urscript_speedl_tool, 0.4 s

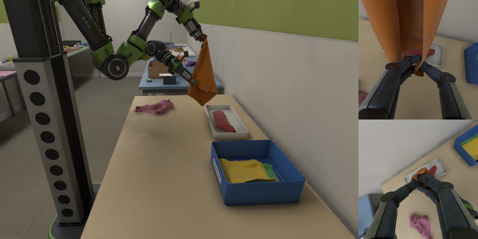R 100 73 1104, 64 77 -2, -33 25 -91, 0, tips 0 -7 145, 12 6 147, -12 4 147. L 69 274 1071, 73 66 16, 22 0 -98, 0, tips 0 7 145, 12 -2 147, -12 -2 146. Base. Camera 524, 0 40 91, 100 0 0

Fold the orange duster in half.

speedl(in_tool([0.043, 0.016, 0.011, 0.00, -0.11, -0.17]), a=5) # right
rq_move(255) # right
set_thumb([0.000, 0.000, 0.000]) # right
set_index([0.000, 0.000, 0.000]) # right
set_middle([0.000, 0.000, 0.000]) # right
speedl(in_tool([-0.013, -0.050, -0.068, -0.04, -0.16, 0.04]), a=5) # left
rq_move(255) # left
set_thumb([0.000, 0.000, 0.000]) # left
set_index([0.000, 0.000, 0.000]) # left
set_middle([0.000, 0.000, 0.003]) # left
set_base([0.000, 0.000, 0.000])
